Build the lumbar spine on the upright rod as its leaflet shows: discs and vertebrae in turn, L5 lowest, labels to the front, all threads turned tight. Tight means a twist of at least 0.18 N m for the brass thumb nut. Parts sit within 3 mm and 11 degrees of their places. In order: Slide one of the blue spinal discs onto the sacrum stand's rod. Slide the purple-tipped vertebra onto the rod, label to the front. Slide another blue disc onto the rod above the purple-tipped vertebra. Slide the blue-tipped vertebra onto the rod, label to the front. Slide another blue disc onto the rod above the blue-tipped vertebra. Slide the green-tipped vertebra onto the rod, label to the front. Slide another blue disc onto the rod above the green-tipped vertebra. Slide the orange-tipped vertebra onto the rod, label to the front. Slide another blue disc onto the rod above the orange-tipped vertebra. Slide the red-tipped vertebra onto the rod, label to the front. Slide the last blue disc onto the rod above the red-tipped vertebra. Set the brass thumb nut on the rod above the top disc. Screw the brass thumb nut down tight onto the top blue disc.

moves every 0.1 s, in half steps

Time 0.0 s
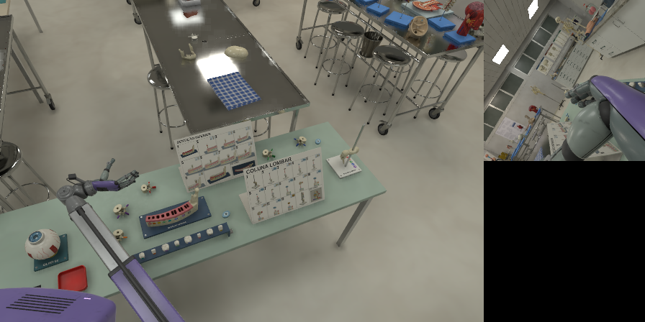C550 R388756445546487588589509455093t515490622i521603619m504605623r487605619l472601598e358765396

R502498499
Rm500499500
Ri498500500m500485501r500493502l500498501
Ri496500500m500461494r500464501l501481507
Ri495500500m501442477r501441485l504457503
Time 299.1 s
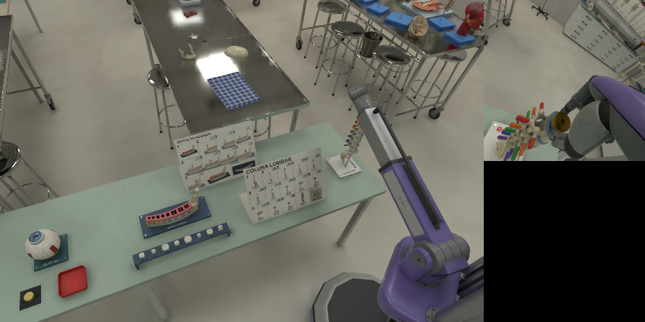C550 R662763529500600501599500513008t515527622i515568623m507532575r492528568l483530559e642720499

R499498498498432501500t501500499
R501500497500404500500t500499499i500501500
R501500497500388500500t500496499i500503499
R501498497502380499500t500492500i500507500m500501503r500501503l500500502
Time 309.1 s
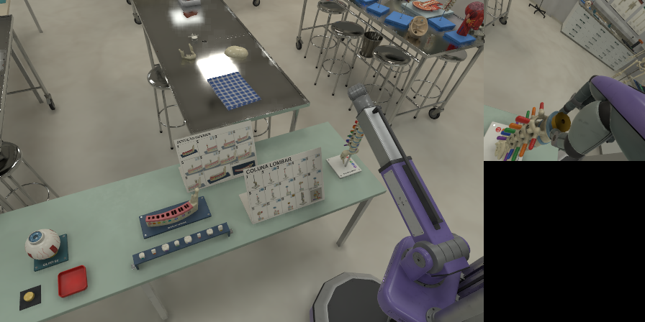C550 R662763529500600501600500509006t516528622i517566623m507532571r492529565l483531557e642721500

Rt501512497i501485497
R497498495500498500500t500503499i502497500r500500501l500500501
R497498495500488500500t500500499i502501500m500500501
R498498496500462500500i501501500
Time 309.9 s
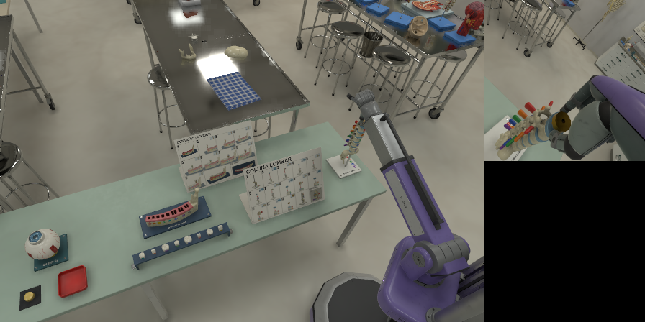C550 R661763529500600499580500560011t516525622i517570623m507533571r492528566l483531557e648721487

R501498497503384501500i499507499m500502506
R501498497501384502500t499497500i498504499m500502509r499502506l499501509
R502498499501384502500i498501500m499503509r499502506l500501507
R502498499501384502500i499499500m499502508r499502506l500501505
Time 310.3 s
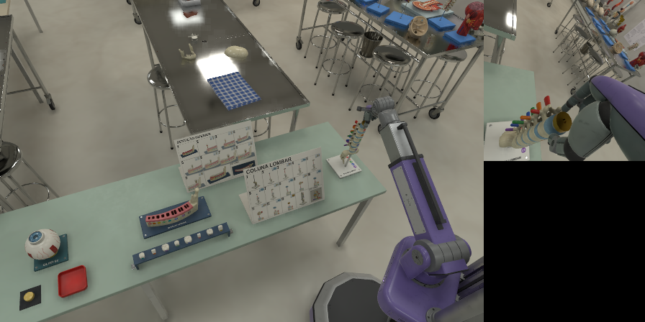C550 R661764529501600499517501599019t515521622i515576623m507534580r492530573l482531565e664722478

R503498501503384501500l500502504
R502498499501384502500i500499500m500501503r500501503l500501502
R502498499501386502500t500502500i500499500m500501502l500501504
R503496501499384503500t500504500i500495500
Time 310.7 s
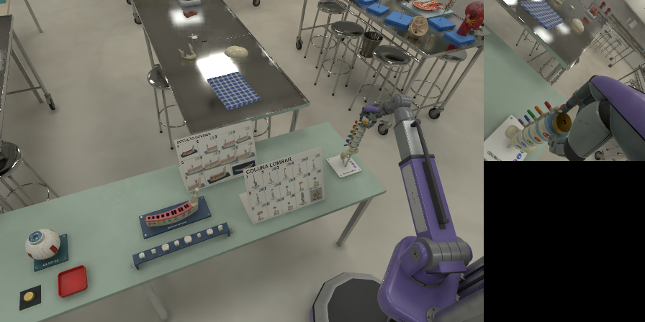C550 R661764529502600500445501583019t515521622i515575623m506536585r491531578l482532569e680721484

R503496501499398503500i500492500l500500502
R503496501499436503500t500504500i500495500m500500501
R502498499499484503500t500503500i500497500
R499500498499532503500t500503501i500497500
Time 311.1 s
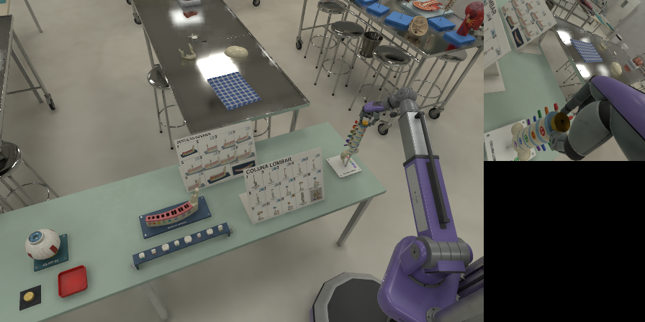C550 R662763529501600501414500551013t515525622i515569623m506536587r491532578l482532570e687721494

R499500498500566500500t500503500
R499498498500592500500t500501500i499500500
R499498498500606500500t501512496i502487498m500499499r500499498l501500499
R499498498502614499500t503527490i504472492m500498496r500499496l501499497
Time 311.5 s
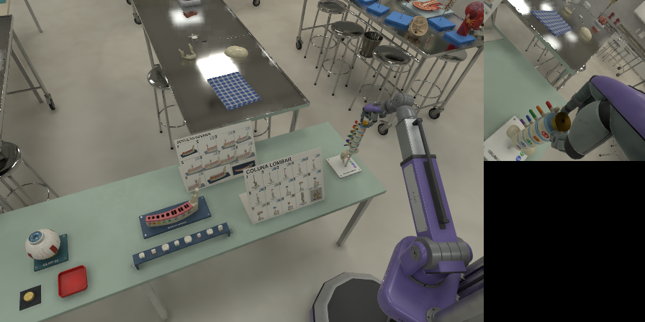C550 R662764529500600499452501588010t515527622i515568623m506536587r491531578l482532570e680722483

R499498498502614499500t505534484i507463486l502499496
R501498497502616499500t505530487i506467488m500498496r500499496l502499496
R501498497502616499500t505528489i506469490m500498496r500499496l502500496
R501498497501616497500t504524491i504472492m500498496r500499496l501499496
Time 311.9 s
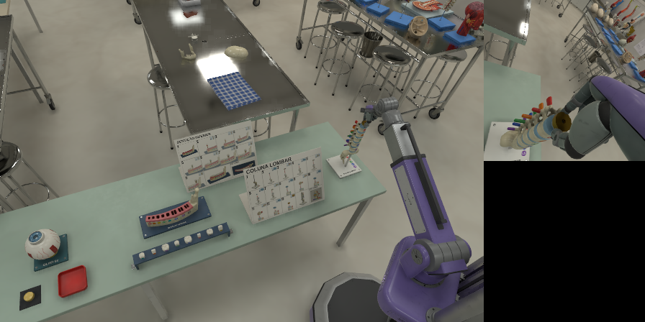C550 R662764529499600500524501597006t514529621i515567623m506534582r492530574l483531565e664722478

R499498498501616497500t503522492i504474493m501499496r500499496l501499496
R499498498499618498500t503518494i504478495m501499496r500499496l501499496
R499498498499616498500t502513496i503484497m500499496r500499496
R499498498499616498500t502510497i502489498m500499496r500499496l500500498
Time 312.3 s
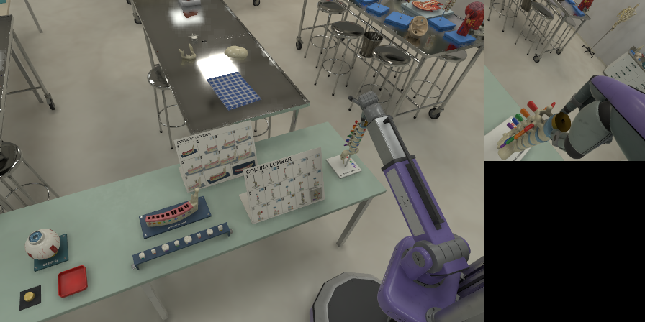C550 R662764529499600501584501554006t514528622i516566623m507532577r492529570l484530560e648721488

R499498498499602498500t502507498i500493499m500500498r500500498
R498498496499562498500t502502500i499498500m500500501r500500501l500500501
R498498496499516498500t502501500i499500500m500501503
R498498496497468499500t502500500i499500500
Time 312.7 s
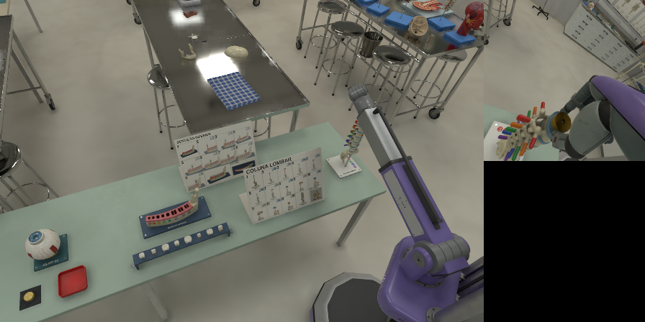C550 R662764529500600501599500513008t514527622i516568623m507532577r492529570l484530560e642721498

R498498496497436499500i499500500
R499498498499408498500t500499500i499500500
R499498498500394500500t500496500i501502500
R501498497500386500500t500494500i501506500m500501503r500501503l500501504
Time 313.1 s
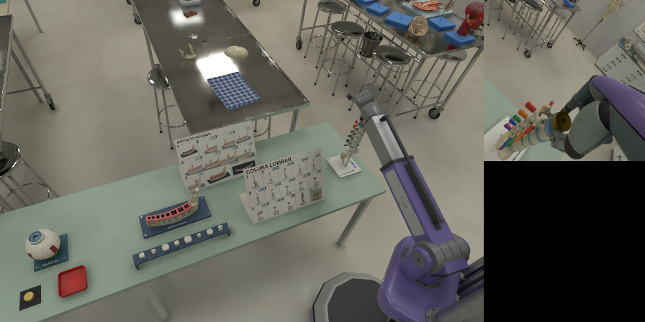C550 R661764529500600499580500560011t515526622i515570623m507533578r492529570l484530560e648721487

R501498497501384502500i501507500r499502505
R501496497503384501500i500505500m499503505l499500504
R502496499503384501500i499501500m499502504r500501503l499502506
R502498499503386501500r500501503
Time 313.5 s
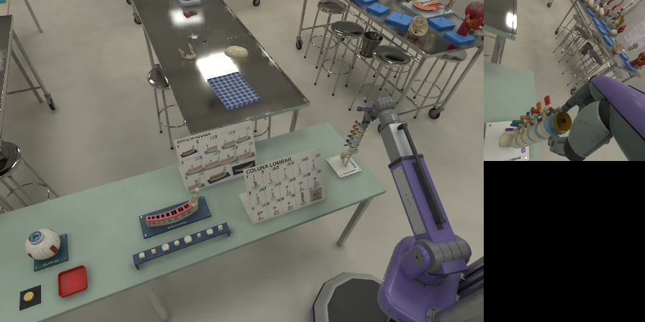C550 R661764529501600499526501597020t515521622i516576623m506535582r491530575l483530564e664722478

R503498501501386502500m500501503l500502505
R502498499501384502500i500499500
R503496501499384503500t500503500i500495500m500501503r500500501l500500503
R500498500499384503500t500505500i500492500
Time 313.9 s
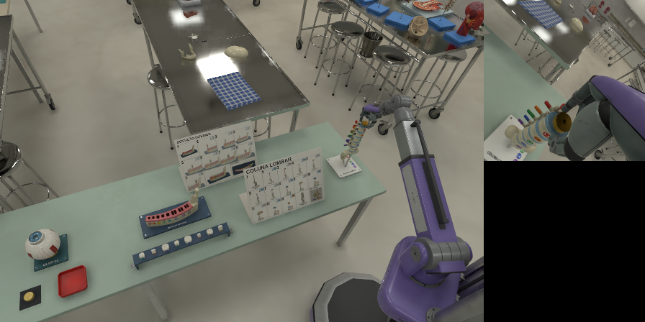C550 R661764529502600500453501589020t515520622i515575623m506536585r491531578l482532569e680722484

R501496502499396503500t500505500i500492500m500500501
R500498500502434504500t500505500i500494500
R502498499499482503500t500504500
R501498497499530503500t500502500i500499500
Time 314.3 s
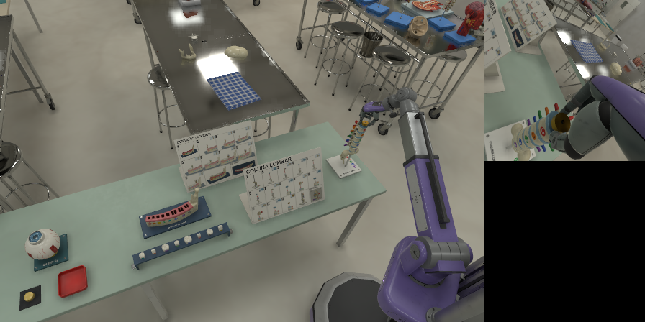C550 R662764529500600501414500551011t515525622i515567623m506536587r491531579l482532571e687721494

R502498499498566501500t501512496i502486497m500500499r500500498l500500499
R499498498500592500500t504526489i505471491m500498496r500499496l501500497
R499498498502608499500t505533485i507463486l502499496
R499498498502614499500m500498496r500499496l502499496
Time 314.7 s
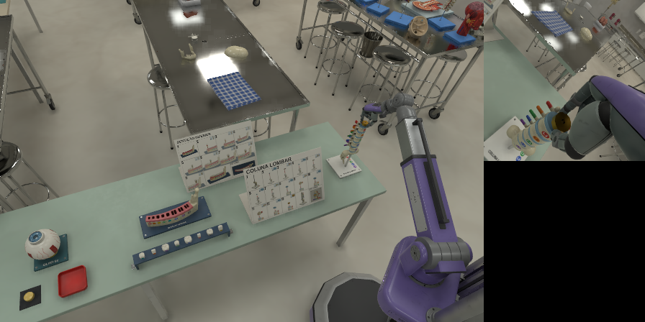C550 R662764529500600499451501587007t514528621i517566623m506535584r492531576l483531568e680722483

R499498498502616499500m500498496r500499496l502499496
R499498498502614499500t506529487i506466487m500498496r500499496l501499496
R501498497501616497500t505527488i506469489m500499496r500499496l501499496
R499498498501616497500t504523491i505472492m501499496r500499496l501499496
